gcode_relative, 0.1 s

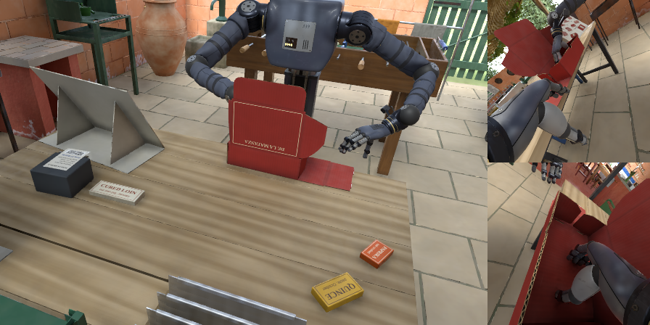R 533 -9 797, 1 1 -100, 28 96 1, 68, tips 15 4 124, 21 87 125, 4 87 125, -13 89 122, -27 90 109. L 385 306 801, 18 -30 -94, -47 81 -35, 96, tips 18 9 124, 21 -102 125, 4 -105 125, -12 -106 122, -28 -103 103. Base. Camera 1594 269 1422, -81 -26 -52, -33 94 5

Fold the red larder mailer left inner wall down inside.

T1 G91 G1 X0.0 Y0.0 Z0.0 A0.0 B0.0 C0.0 S65.4
T2 G91 G1 X-0.4 Y-3.2 Z-0.1 A-2.0 B-1.5 C2.1 S76.2
T2 M100 (thumb) -0.3 -2.7 0.1
T2 M100 (index) -0.1 1.1 -0.3
T2 M100 (middle) 0.0 2.3 -0.1
T2 M100 (ring) 0.0 2.7 0.0
T2 M100 (little) 0.4 2.9 0.9
